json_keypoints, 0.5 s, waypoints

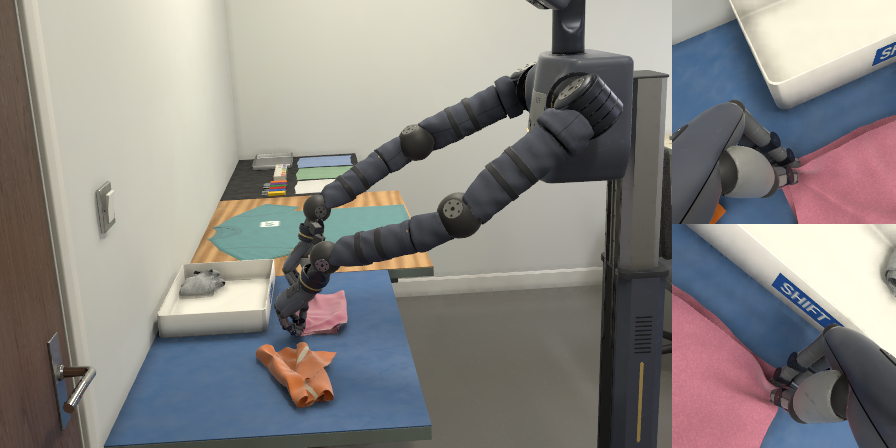R 674 -170 22, -31 4 -95, 95 8 -31, 0, tips 15 44 124, 22 53 126, 4 46 125, -12 47 121, -28 49 109. L 688 56 26, -14 -37 -92, -99 2 14, 0, tips 13 -40 126, 21 -48 125, 4 -48 125, -12 -47 121, -27 -49 109. Base. Camera 556 1844 748, 2 -97 -26, -100 0 -6
{"right": {"points": [711.4, -175.1, 135.9, 664.3, -171.2, 25.2, 683.3, -169.6, 19.0], "thumb": [15.0, 43.8, 124.0], "index": [22.5, 52.9, 126.4], "middle": [4.4, 45.9, 124.7], "ring": [-12.4, 46.7, 121.4], "little": [-27.9, 49.0, 109.4]}, "left": {"points": [703.9, 100.4, 135.9, 677.7, 56.0, 27.1, 697.5, 55.6, 24.3], "thumb": [13.3, -39.9, 125.6], "index": [21.4, -48.2, 124.9], "middle": [3.7, -47.5, 125.4], "ring": [-12.3, -46.6, 121.4], "little": [-27.2, -48.9, 109.2]}, "base": [0.0, 0.0, 0.000]}

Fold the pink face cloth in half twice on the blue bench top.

{"right": {"points": [711.3, -175.1, 136.0, 647.0, -172.6, 30.9, 700.3, -168.2, 13.4], "thumb": [15.1, 20.6, 124.4], "index": [21.0, 72.3, 126.2], "middle": [4.1, 70.1, 124.7], "ring": [-12.9, 69.7, 121.8], "little": [-28.1, 70.6, 109.6]}, "left": {"points": [704.0, 100.5, 135.7, 660.6, 56.4, 29.3, 714.8, 55.3, 21.7], "thumb": [15.1, -20.6, 124.0], "index": [20.4, -71.7, 125.3], "middle": [3.9, -69.5, 124.7], "ring": [-12.8, -69.6, 122.3], "little": [-27.7, -73.5, 109.2]}}
